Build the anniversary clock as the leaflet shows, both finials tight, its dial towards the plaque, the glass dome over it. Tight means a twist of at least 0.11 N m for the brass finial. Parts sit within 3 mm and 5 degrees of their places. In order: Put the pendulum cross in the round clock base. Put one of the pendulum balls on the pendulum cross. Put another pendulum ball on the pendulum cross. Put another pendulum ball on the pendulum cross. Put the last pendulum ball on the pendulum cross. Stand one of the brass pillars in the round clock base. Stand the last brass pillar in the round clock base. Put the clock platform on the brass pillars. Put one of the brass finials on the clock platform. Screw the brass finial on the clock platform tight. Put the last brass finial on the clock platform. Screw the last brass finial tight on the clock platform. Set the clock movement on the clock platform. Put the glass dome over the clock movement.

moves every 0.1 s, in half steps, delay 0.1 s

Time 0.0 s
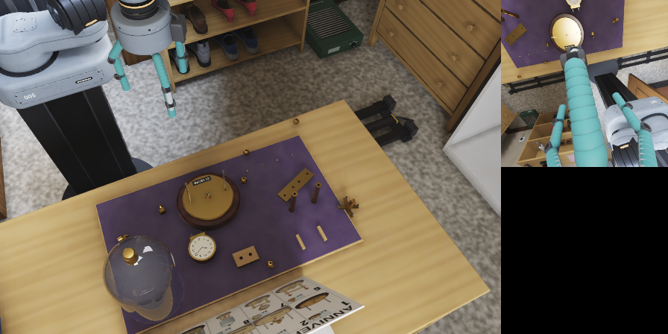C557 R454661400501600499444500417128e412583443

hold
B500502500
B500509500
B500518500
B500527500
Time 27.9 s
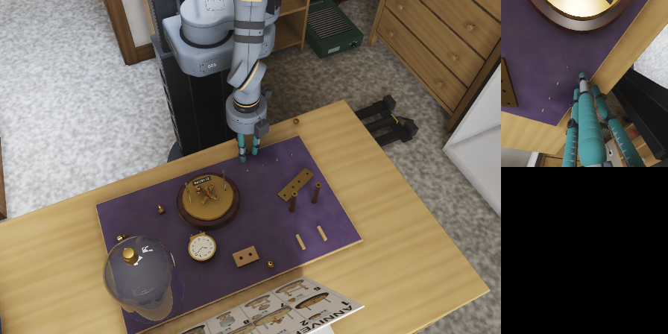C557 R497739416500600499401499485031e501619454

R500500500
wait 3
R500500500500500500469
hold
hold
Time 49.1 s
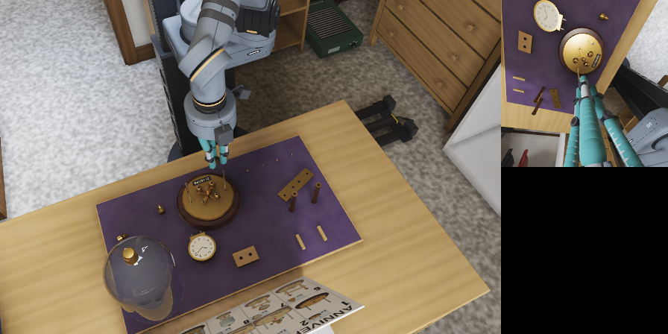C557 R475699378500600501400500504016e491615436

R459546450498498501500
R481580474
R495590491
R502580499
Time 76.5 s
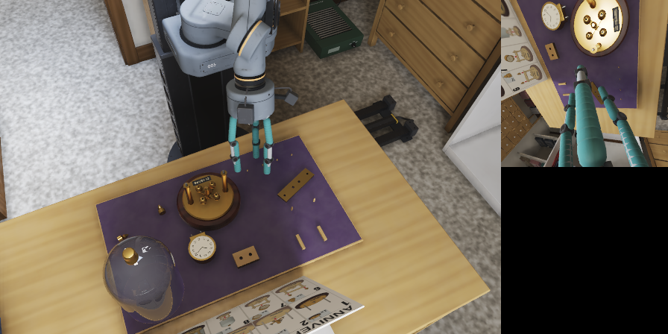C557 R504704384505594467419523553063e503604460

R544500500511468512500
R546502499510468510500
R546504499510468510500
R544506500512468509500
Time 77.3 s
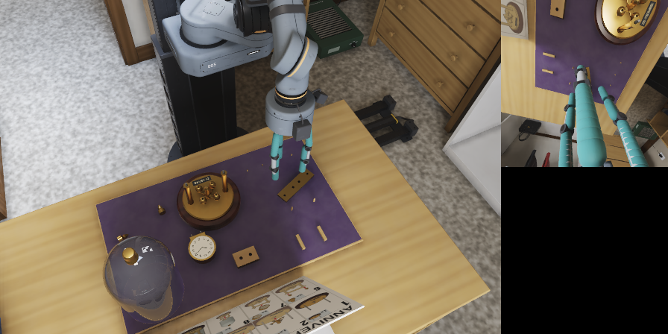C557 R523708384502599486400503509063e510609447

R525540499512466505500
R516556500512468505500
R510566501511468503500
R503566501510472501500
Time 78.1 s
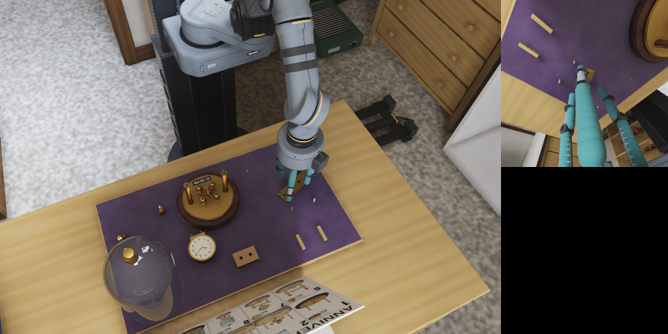C557 R527729385500600500404500471063e514619430

R498500501500500500500
hold
hold
hold
R503508501
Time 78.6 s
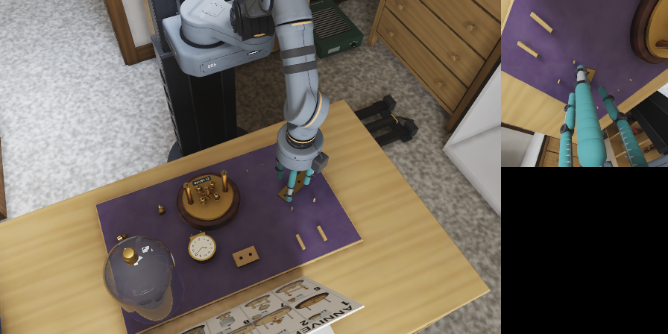C557 R527729385500600500404500471063e514619430

R504518502
R505528504497500499500
R504532502
R501532502
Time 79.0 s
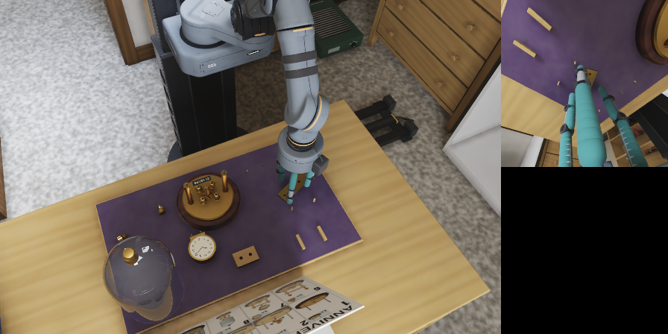C557 R528734385501600499404500471063e515621428

R500528500
R500522500
R501514502
R501506502
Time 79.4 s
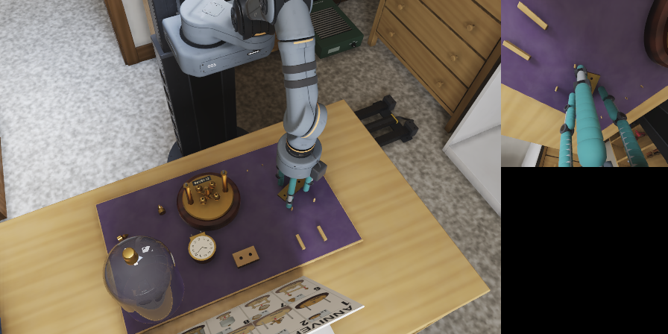C557 R528739385500600499404500471063e516624426

hold
hold
R500504500500500500460
R500504500500500500460
R500504500500500500490
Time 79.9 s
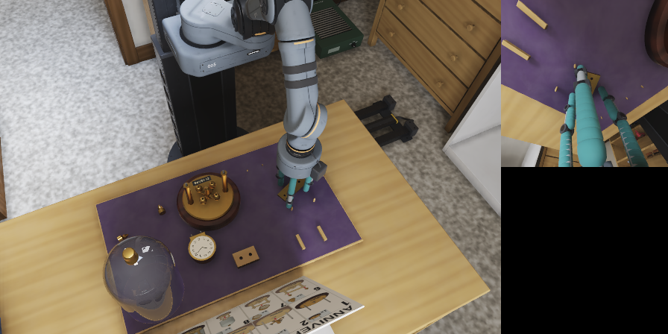C557 R528739386500600499404500471059e516624426

R502504499500500500490
R501504497500500500460
R499504498500500500490
R500504500500500500460
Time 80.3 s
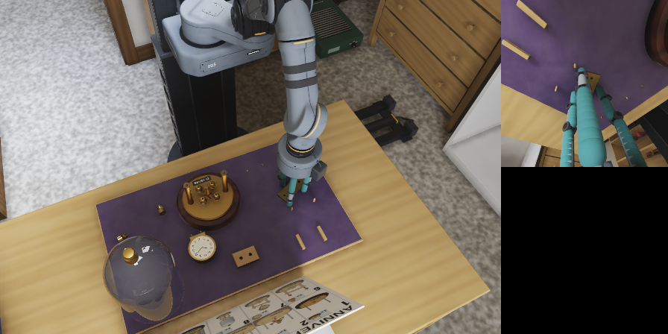C557 R528739385500600500404500471047e516624426

R500504500500500500490
R500504500500500500490
R500504500500500500490
R500494500
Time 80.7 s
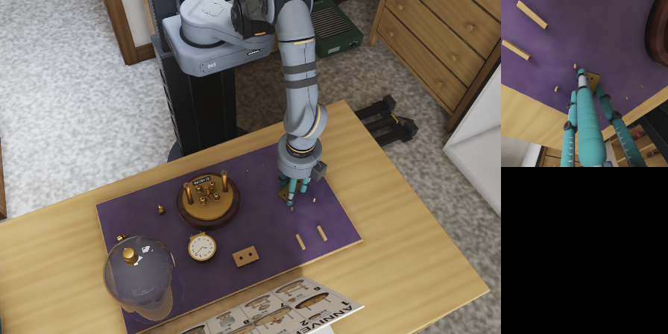C557 R528739385500600500404500471046e516624426

R500474500500502500500
R500442500500506500500
R497412499500510500500
R482400497500514500500e480464542
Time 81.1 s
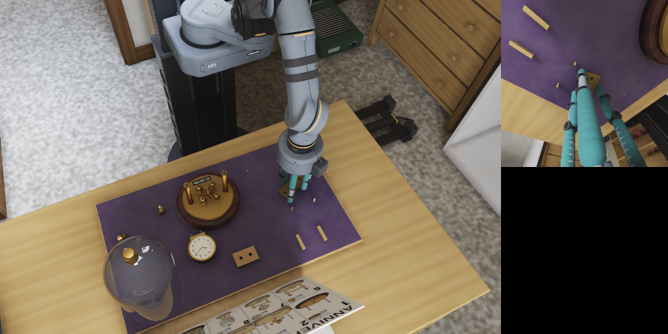C557 R528727385500600499403500475046e514618432

R458408492501516502500
R436426486501516502500
R416446482501516502500
R403462480502514499500
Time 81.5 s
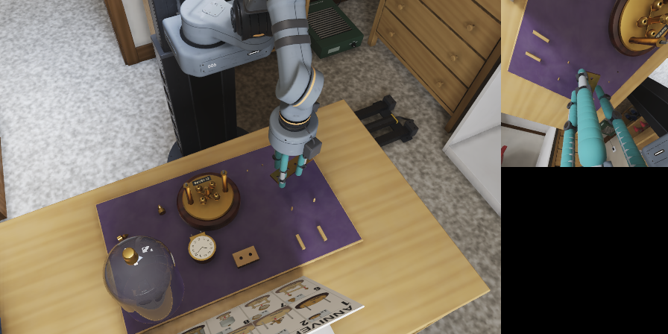C557 R515711383500600499401499487046e506612437

R399472482502514499500
R397476481501514502500
R397476478501514502500
R400476479500514500500
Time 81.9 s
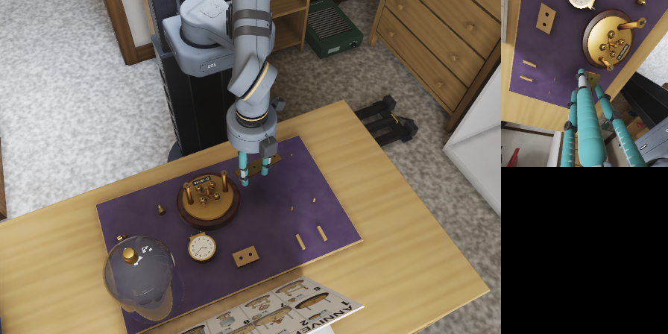C557 R495705379500600499400500496046e494610434

R400478479500514500500
R401484481501514502500
R411496482501512502500
R437510488498510501500
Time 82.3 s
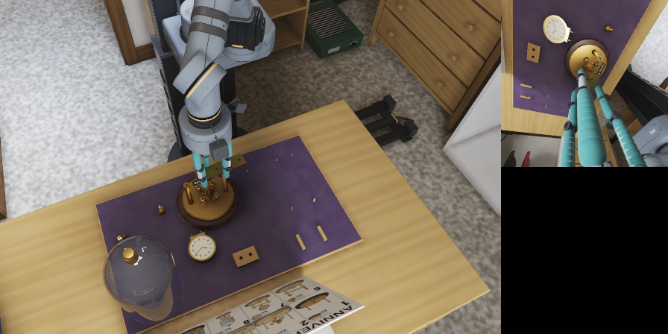C557 R473701375500600500400500507046e483610430

R472522495498508501500
R497520499
hold
hold
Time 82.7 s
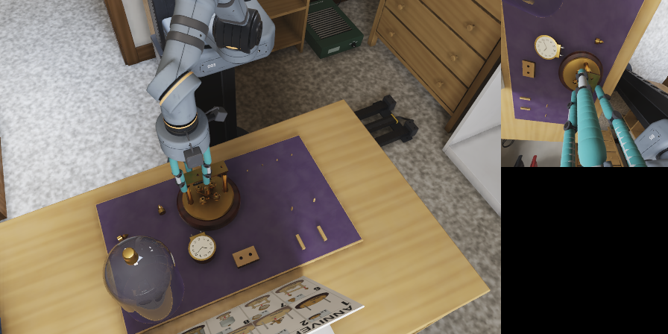C557 R467705374499600499401499511046e482611428

R498498501
hold
hold
hold
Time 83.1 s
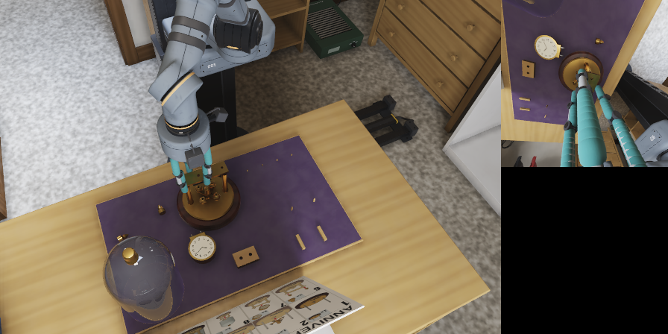C557 R467705374499600499401499511046e482611428

R503502501502500499500
R504506502
R503508501
R500508500499502498500
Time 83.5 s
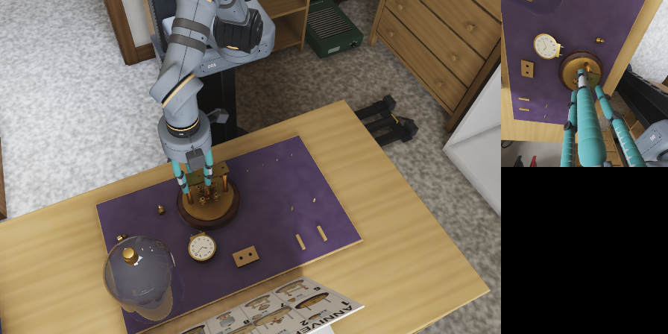C557 R468707374500600500401500511046e482612428

R500508500
R500510500
R501510502
R501510502
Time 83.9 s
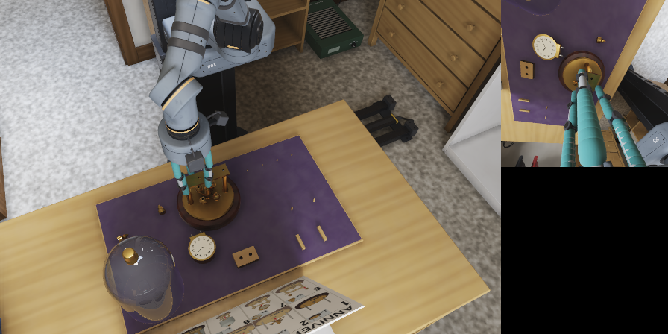C557 R468709374500600499401500512046e481612427

R500508500
R500508500
hold
hold
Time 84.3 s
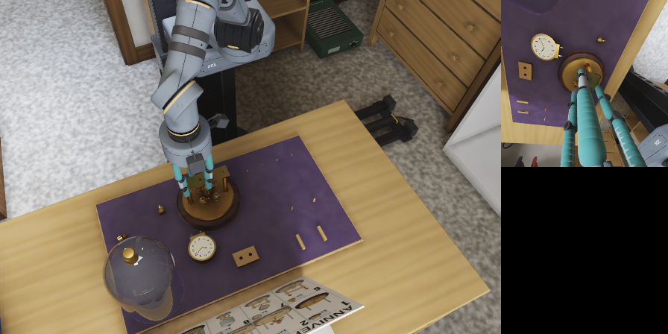C557 R468710374500600499401500512046e481613427

R500502500500500500513
hold
hold
hold
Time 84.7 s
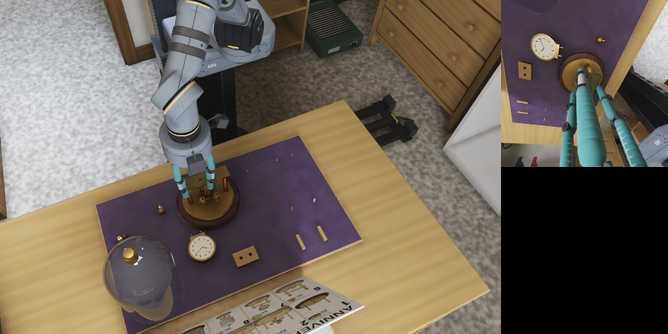C557 R468711374500600499401500512059e481613427

R500496500
R495480499500498500500
R485464497
R450464497502496499500
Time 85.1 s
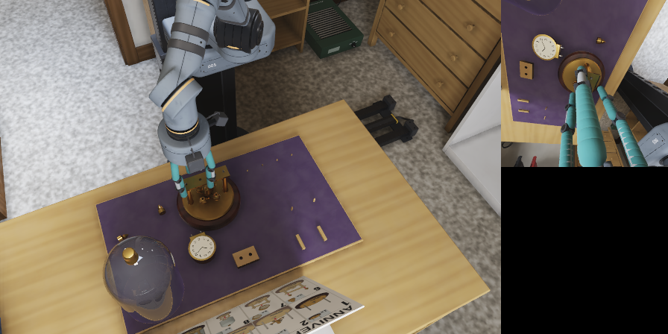C557 R466706374500600499401500511059e481612428

R415474493502494499500
R400496491502494499500
R408520493500492500500
R437556495500492500500
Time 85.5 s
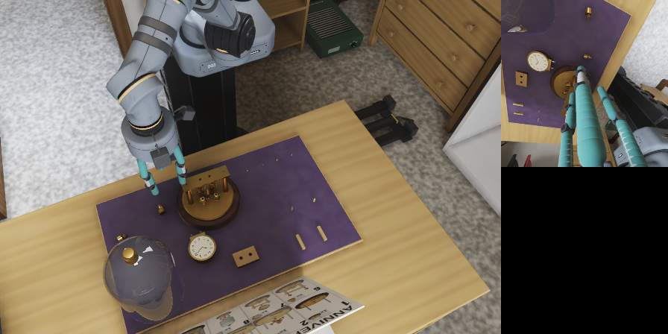C557 R445707372501600500400501505059e469613424

R468586497500494500500
R490594499500494500500
R498584501e497536479
R501562502499498503500e503528485
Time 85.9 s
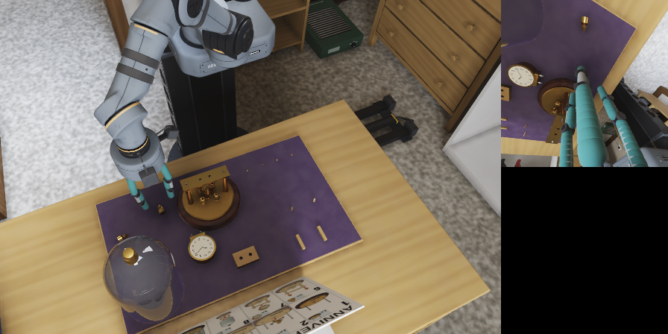C557 R442724372501600501400501501059e464620417

R503536501
R502518499498498501500
hold
hold
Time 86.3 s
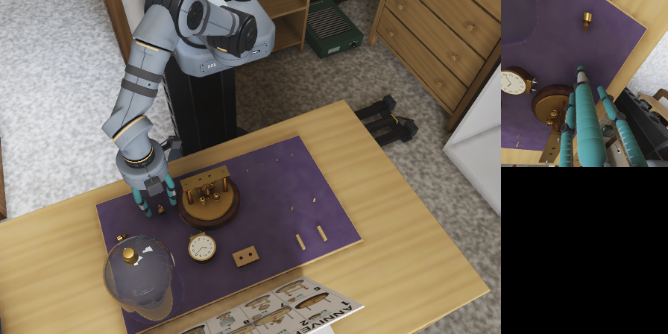C557 R442729372500600500400500500059e464622416

R501500502
hold
R500500500
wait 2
R500508500500500500474
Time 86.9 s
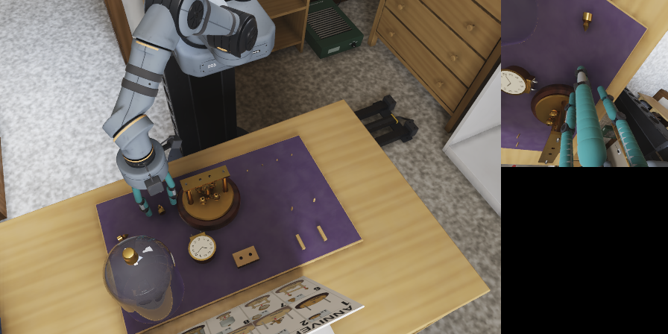C557 R442729372500600500400500500059e464622416

R500516500499500503500
R500524500
R499526498498498501500
R499526498
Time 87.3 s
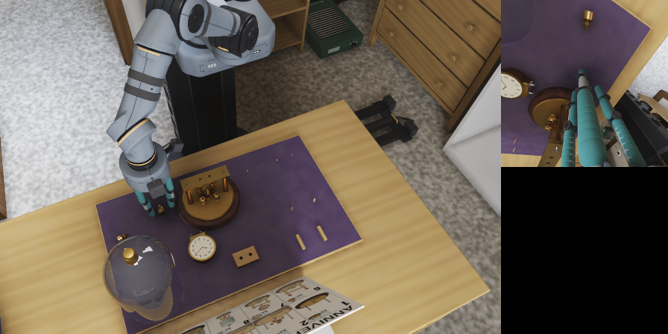C557 R442734372499600500400499499037e464625414

R500524500
R500518500
R500512500
R500506500
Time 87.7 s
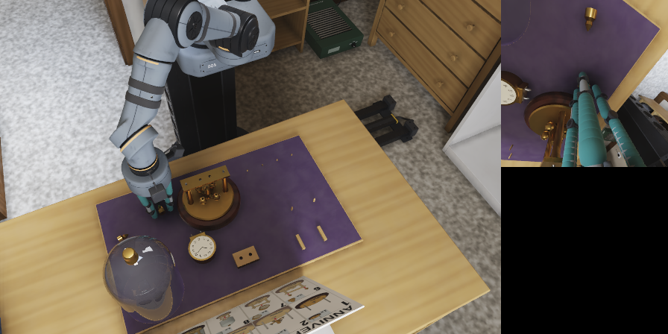C557 R442738372499600500400499499033e463627413

hold
hold
R500500500500500500484
hold
hold
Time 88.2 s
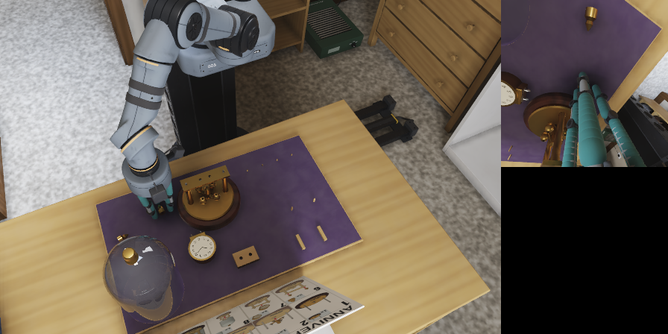C557 R442738372499600499400499499030e463627413

hold
hold
hold
R500500500500500500495
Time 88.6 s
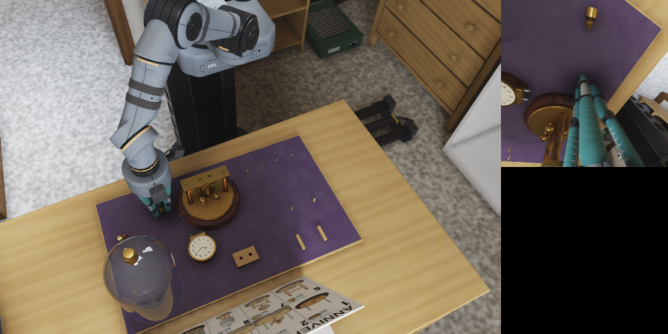C557 R442738372499600500400499499021e463627413

hold
hold
R500478500498494504500
R497450499494486506500
R498420501491478508500
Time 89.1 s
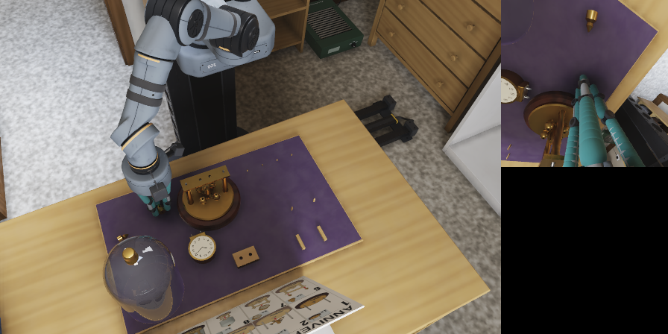C557 R442731372496600496400496492021e465623416

R500404500490472510500
R503400498491468512500
R510408497492466514500
R519428496490468515500
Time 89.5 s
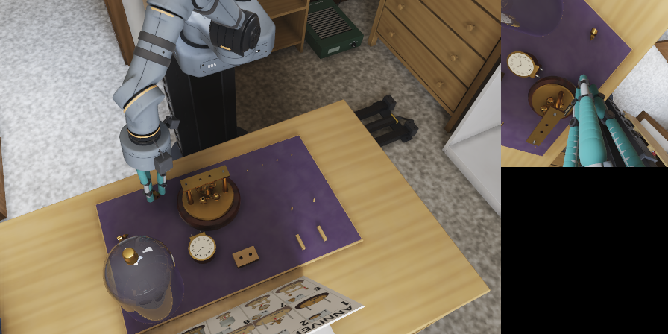C557 R443710371488598485406484469021e473612429

R528448496490468515500
R535462493491468517500
R540476493492468518500
R545486495492468518500
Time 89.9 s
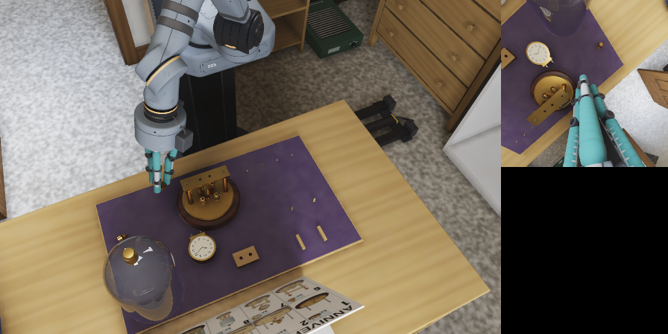C557 R451703370480595475420470449021e482607438

R550490494492470518500
R553496495493470520500
R554502494496470521500
R554502494494470522500
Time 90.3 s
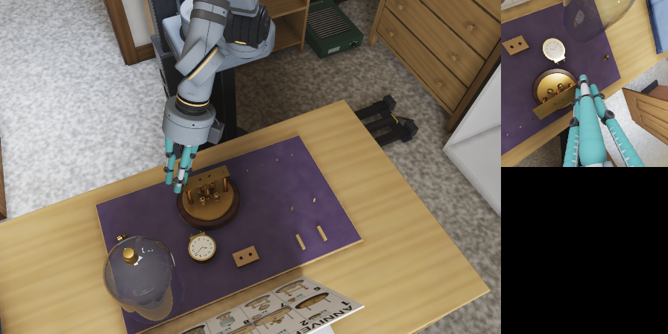C557 R461702369474590466437457435021e491606444

R554502494494472522500
R555502496495472524500
R556504493496472525500
R556502493496474525500
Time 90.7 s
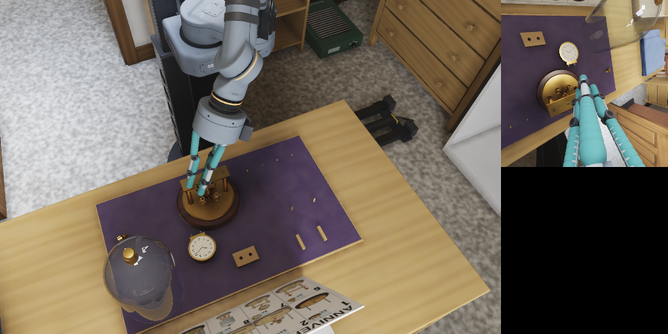C557 R475703367466583455464445425021e501607448

R554502494496474525500
R554502494497474527500
R553502495497474527500
R554504494498474529500
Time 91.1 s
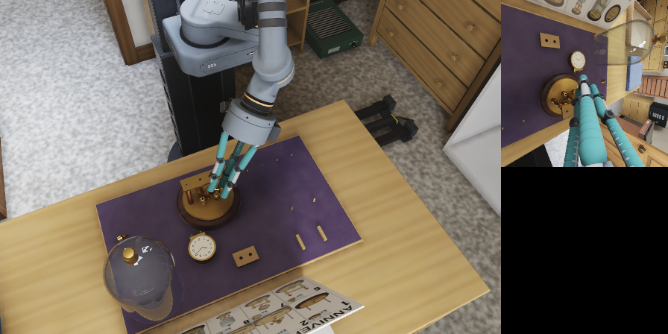C557 R487704366460574446492439421021e509611451

R552508493498476529500e542530508
R550514494499476531500e543536503
R545520497499478531500e541534495
R539530496499478531500
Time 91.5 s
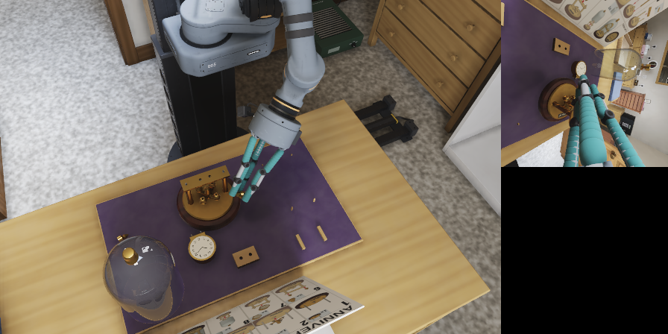C557 R497707365455565440516439422021e519617451

R534542494502478531500
R526560497502480531500
R517574497500482532500
R508582498501482530500
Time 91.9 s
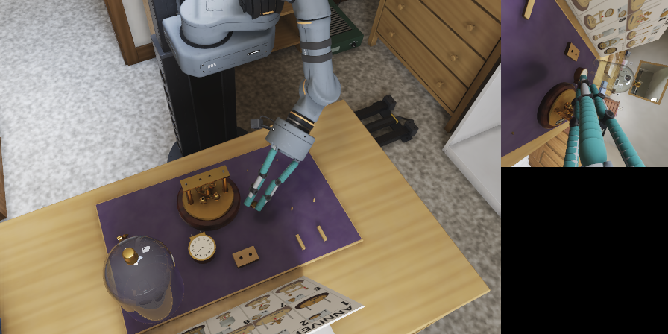C557 R503722364449553432544449426021e527630445

R503582501501484525500
R498562501501490518500
R498538501502494511500
R498518501
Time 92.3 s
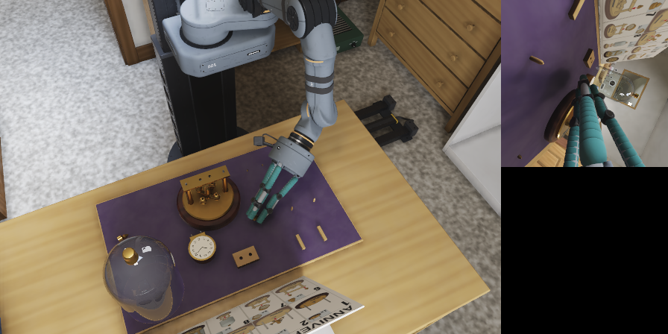C557 R503733364448547429555455429021e532644439

R498506501501500502500
hold
hold
hold
R498502501
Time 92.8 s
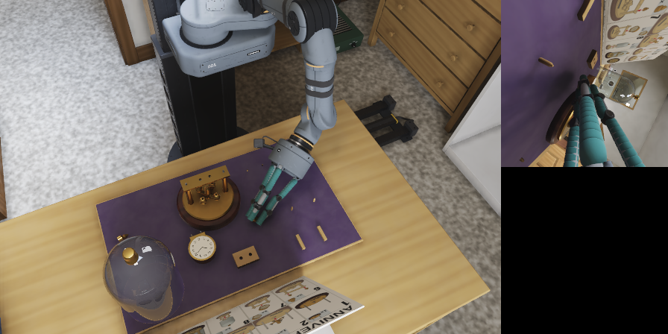C557 R503734364447547429555456429021e532645439

R498506501
R498512501500498500500
R500514500
R500512500
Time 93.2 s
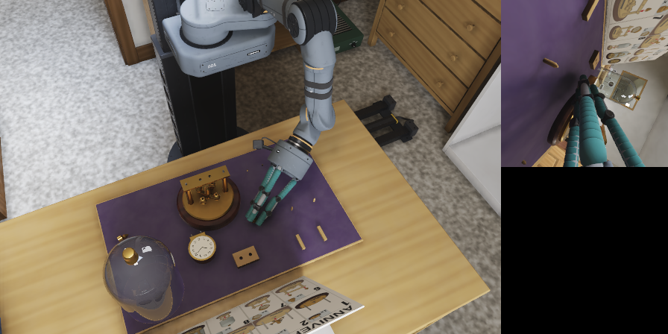C557 R503736364448547429556456430021e532647438

R500508500
R498506501
hold
hold
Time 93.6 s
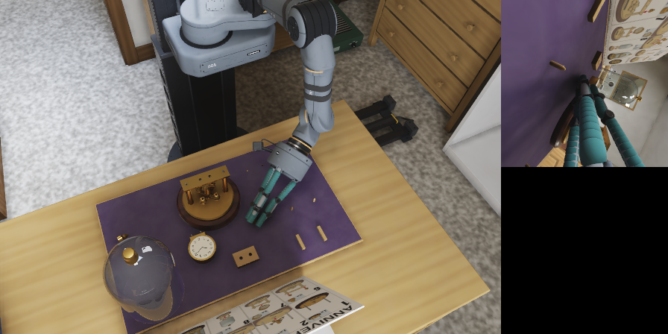C557 R503737364448547429556456430021e532648438

R500500500500500500510
R500500500500500500507
hold
hold
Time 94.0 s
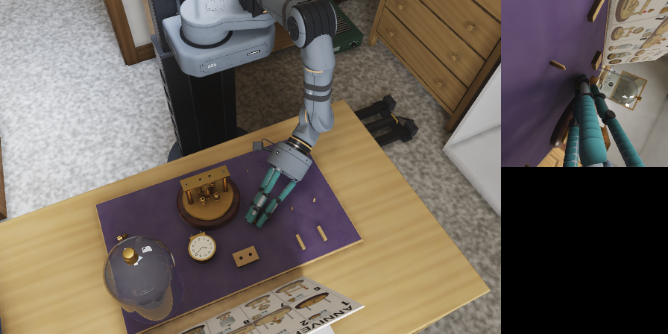C557 R503737364448547429556455430028e532648438

R504498507503500498500
R512492516510500497500
R515488522517498493500
R511484515523498487500
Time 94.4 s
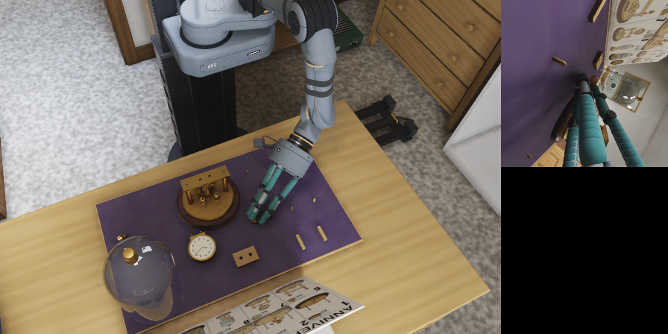C557 R505735367450553432555459428028e532642440

R504486507528498484500
R497488499530498485500
R494490494532496484500
R495490491531496482500
